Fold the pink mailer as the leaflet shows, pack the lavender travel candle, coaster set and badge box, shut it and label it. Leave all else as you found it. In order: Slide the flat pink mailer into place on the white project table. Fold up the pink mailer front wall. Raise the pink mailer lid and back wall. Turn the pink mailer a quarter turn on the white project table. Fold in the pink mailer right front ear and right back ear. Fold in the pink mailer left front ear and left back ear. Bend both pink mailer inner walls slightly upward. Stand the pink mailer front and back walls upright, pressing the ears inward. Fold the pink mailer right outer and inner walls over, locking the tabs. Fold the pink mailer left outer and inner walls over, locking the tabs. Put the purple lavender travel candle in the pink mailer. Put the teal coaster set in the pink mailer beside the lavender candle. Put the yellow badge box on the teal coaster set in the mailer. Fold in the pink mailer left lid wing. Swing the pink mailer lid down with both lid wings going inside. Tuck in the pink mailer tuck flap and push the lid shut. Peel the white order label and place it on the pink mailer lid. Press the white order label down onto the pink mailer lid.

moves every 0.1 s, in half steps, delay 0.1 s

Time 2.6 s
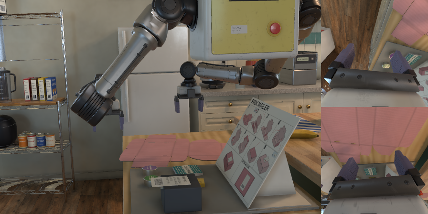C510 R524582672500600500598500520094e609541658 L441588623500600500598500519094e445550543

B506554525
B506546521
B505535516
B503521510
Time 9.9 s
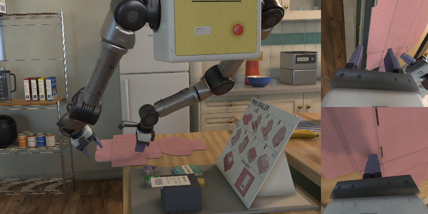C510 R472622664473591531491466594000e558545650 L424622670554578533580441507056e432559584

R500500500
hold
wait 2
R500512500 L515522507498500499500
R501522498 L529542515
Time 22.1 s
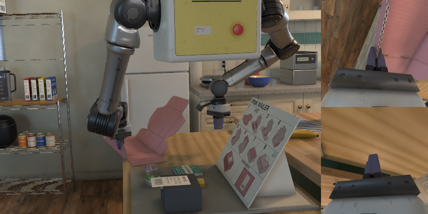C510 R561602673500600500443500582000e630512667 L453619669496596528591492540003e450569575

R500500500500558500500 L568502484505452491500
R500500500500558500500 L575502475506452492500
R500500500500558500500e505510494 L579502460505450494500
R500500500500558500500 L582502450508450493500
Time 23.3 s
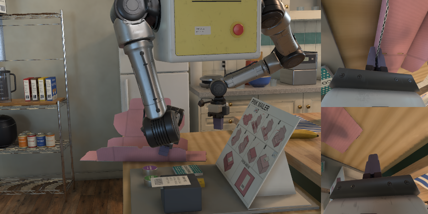C510 R560602673500600500565500576000e633521661 L500619639475592530507471595003e498571546

R502498501500556500500 L542502459504472501540e518490473
R500500500500538500500 L527502475503482500540e511494486
L510502490500494500540
L498502499500500500540
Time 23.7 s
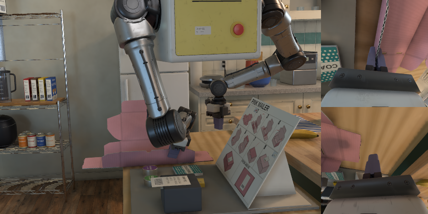C510 R561602673500600500586500550000e634523659 L507619631470591528490467594005e501569540

L500502500500502500534
L500500500
hold
hold
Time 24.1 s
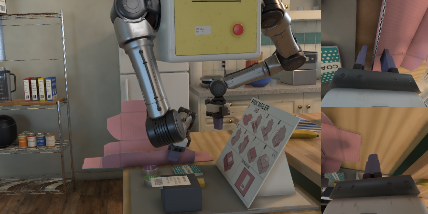C510 R560602673500600500586500551000e634523659 L507620631470591528491468594041e501569540

hold
hold
Re498492506
Re493476520
Re487462530
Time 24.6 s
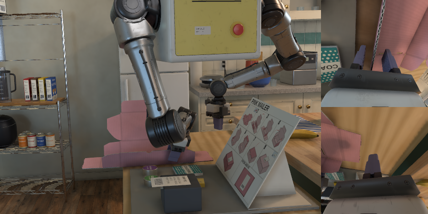C510 R561602673500600500586500551000e634522660 L507620631470591528491468594043e501569540

Re483458532
Re480458530
Re478460529
Re475458529
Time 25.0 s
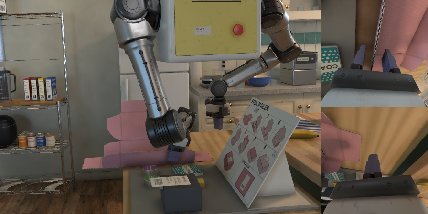C510 R560602673500600500586500551000e630514666 L507619631470591528491468594043e501569540

Re472458529
Re474466523
hold
hold
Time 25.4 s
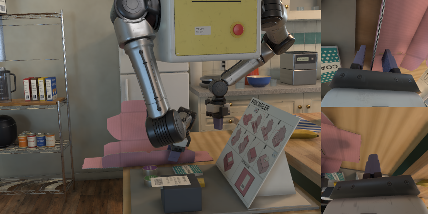C510 R560602673500600500586500551000e625506672 L507620632470591528491468594043e501569540

hold
hold
L504490498
L508476493498502499520e491502495
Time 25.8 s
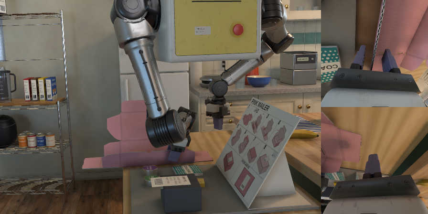C510 R560602673500600500586500551000e625505672 L507619631470591528491468594043e501569540

L506452489497508500500e483502492
L496438492494518501500e480502493
R500500500 L476448504488536499500e462510506
R499500494502502501540 L454470520484550501500e435520526
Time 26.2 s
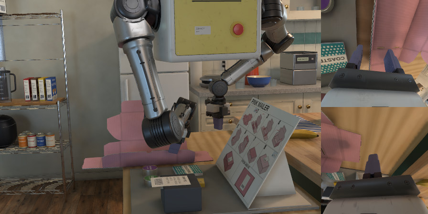C510 R561602673500600500586500551000e625505672 L507609630473592528501471596060e498569538

R483502467508510503540 L437482530484556501500e418520538
R472506435515518504540 L436486531483558499500e411516543
R466508416516522505540 L435488528483558499500e411512547
R466506416516522505540 L437490530483556499500e411506550
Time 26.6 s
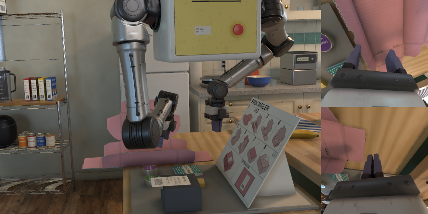C510 R557603664498600507591499543008e624509671 L495605636485595526541483590063e482573545

R465506418518522506540 L438492531483556499500
R465506418518522506540 L438494531483558499530
R466506416516522505534e460568479 L444506530483558499500
R468508417516522505500e453568476 L451518531483556499500
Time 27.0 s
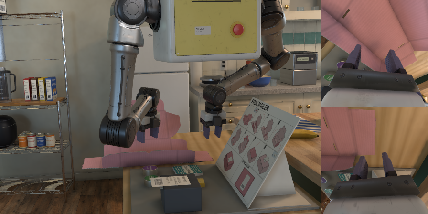C510 R549604646496598520596498527044e620522667 L481603642494598518575493566064e463573556

R468510420516522505500e450574467 L460536532483556499500
R469516418516520505500e449576458 L469554534483558499500
R474530422510514503500e450570457 L475568536483558499500
R479540433506508502500e457560457 L480568535484552501500
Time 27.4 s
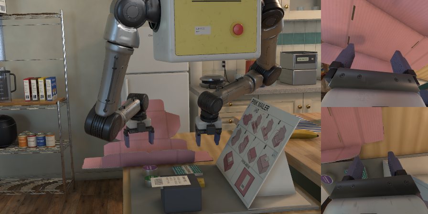C510 R542607628497594533599500512064e609538660 L473613650500600506596499529093e450570568

R488528460e475536473 L487542523490532500500
R497510485 L497514508
hold
hold
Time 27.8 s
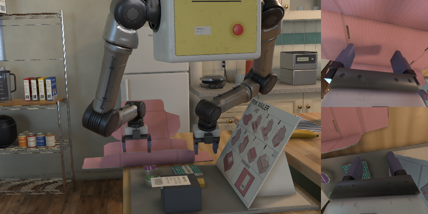C510 R540612621497594534600500509064e603546654 L471620654500600499600500509093e447568576

hold
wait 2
R499500502 L503500500
hold
hold
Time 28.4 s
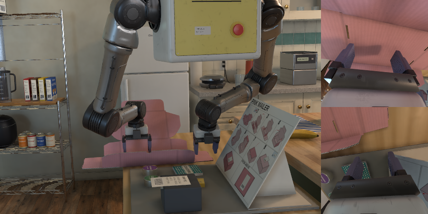C510 R540612621497594534600500509064e603546654 L471620654500600499600500510093e447568576

hold
R498524519500498500500 L496522499
R496544535 L494544498502498501500
R496538532500498500500 L496544499
R495518519e495494506 L498528499
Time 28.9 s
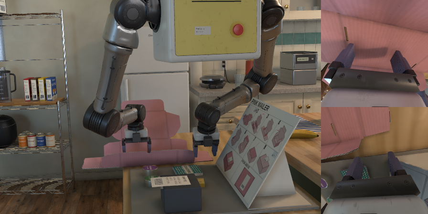C510 R539617625497594534599500510064e603546654 L470625653500600500599500510093e448568576

R484502533e489484517 L500514500
R473496558e487478523
R466494570e486476525
R465496572e483478525
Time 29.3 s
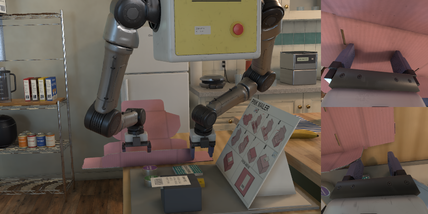C510 R536618633496594534599500511062e602543657 L470628653500600500599500511093e448568576

R462498569e477480523
R464494566e476480522
R457492550e468484516
R451494528
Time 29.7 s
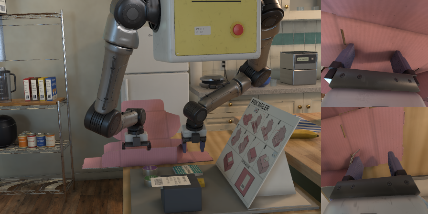C510 R529617648496594534599500511064e598539662 L470628653500600500599500511093e448568576

R448496505
R452500493
R457506480
R464506478e461512488
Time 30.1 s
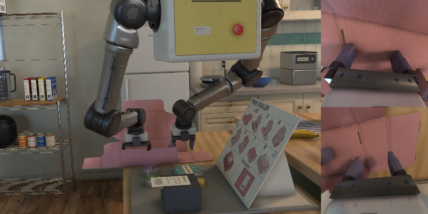C510 R518617651496594534599500511064e589539662 L470628653500600500599500511093e448568576

R479504481e474506495
R495502494
R527496514
R560492531
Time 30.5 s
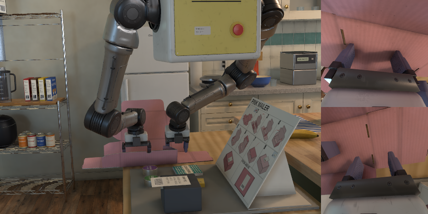C510 R513618647496594534599500511064e583541661 L470628653500600500599500511093e448568576

R596492526499500502500e591474517
R611494520499498504500e606468513
R577492557499496512500e593456516
R526486604497494520500e564448522
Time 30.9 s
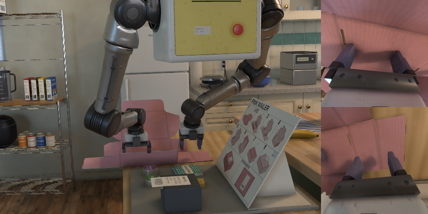C510 R531616652495594534599502511064e601536664 L470628653500600500599500511093e448568576

R496484633497492523500e539446525
R491488637500490523500e524456521
R487494639506490522500e509470515
R487504629513492520500e493488510
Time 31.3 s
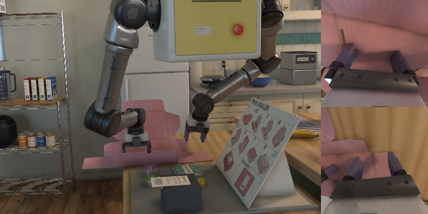C510 R533614678478592532597517517064e611525668 L470628653500600500599500511093e448568576

R482526585510496513500
R482544529
R490532464493500500500
R499512419487500497500e507512490
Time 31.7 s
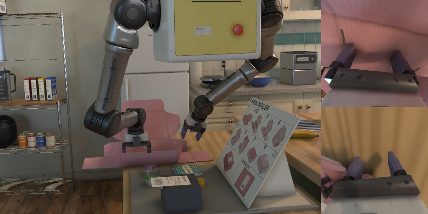C510 R530618697468588536594526522064e607526669 L470628653500600500599500510093e448568576

R507500402484500498500e519506492
R506506388482500494500e510512490 L500510497
R486498393477504480500e472504504
R467496402476506466500e427500517
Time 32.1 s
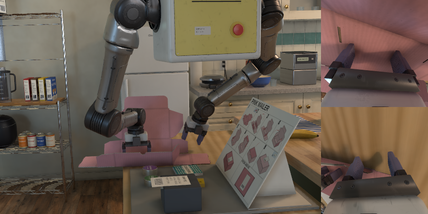C510 R530618680469591527595527518064e611527667 L470628654500600500599500510093e448568576

R450484434485506461500e401496520
R446482458497506462500e395500512
R446492478501504476500e412506503
R449502491
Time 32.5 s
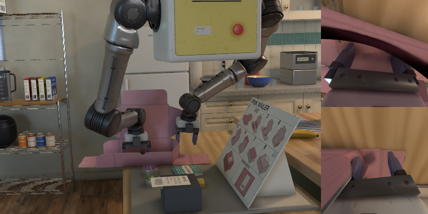C510 R522615665493598516599505512064e594527670 L470628654500600500599500510093e448568576

R455510503
R454514507501500498500
R470510507
R493504502 L500502493
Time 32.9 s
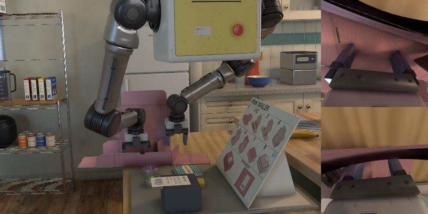C510 R512616665498598517599500511064e583529669 L470628654500600500599500511093e448568576

R529494492 L499462494
R558486484e550486511 L498414496500500500470
R562490498e553484510 L489392494503500500500
R553498513e546488505 L474400485507500500500
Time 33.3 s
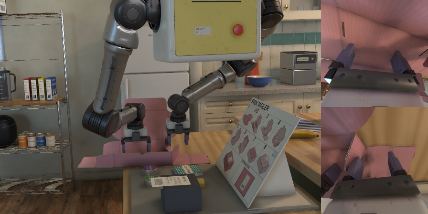C510 R517615663498598518599500511064e587528670 L470619653500600500599500511093e446568575

R545504514e540490503 L442434463516500502500
R544506511498500499514 L416468448522500504500
R543508500493500500500 L405488440525500504500
R541512486488500499500 L405492440526500502500
